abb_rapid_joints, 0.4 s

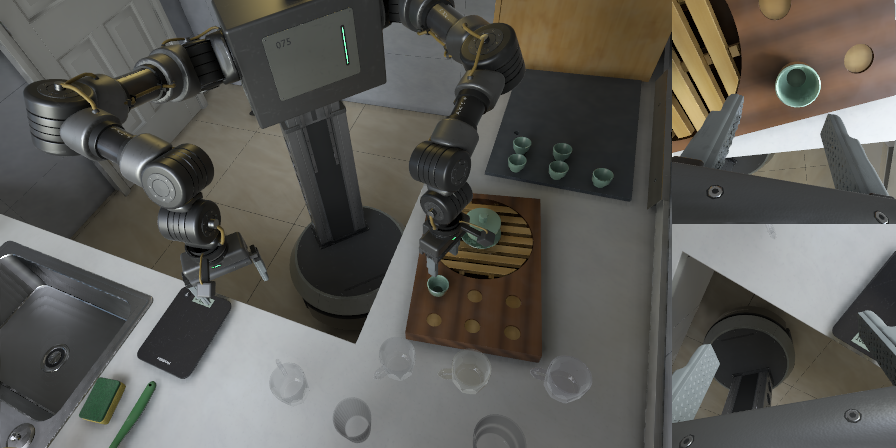R joints 120 38 -124 95 -73 22 143, 550 -344 296, 0 0 -100, 0 -100 0, 110. L joints 95 4 -113 69 -71 13 0, 600 85 158, 1 0 -100, 42 -91 0, 62. Torso joints 779. Base. Camera 1067 -204 1010, -62 10 -78, 35 92 -16
T_ROB_R: MoveAbsJ [120.1,38.0,-124.2,95.2,-73.3,21.9,143.4], vmax, fine, tool0;
T_ROB_R: g_MoveTo 110.0;
T_ROB_L: MoveAbsJ [95.4,4.2,-112.6,68.8,-70.8,12.5,0.4], vmax, fine, tool0;
T_ROB_L: g_MoveTo 62.3;
Set_torso [779.5];
Set_base [0.0,0.0,0.0];

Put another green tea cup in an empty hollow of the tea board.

T_ROB_R: MoveAbsJ [120.3,37.9,-124.2,95.1,-73.5,22.1,143.3], vmax, fine, tool0;
T_ROB_L: MoveAbsJ [100.9,20.9,-114.1,92.1,-69.6,9.4,5.3], vmax, fine, tool0;
Set_torso [777.5];
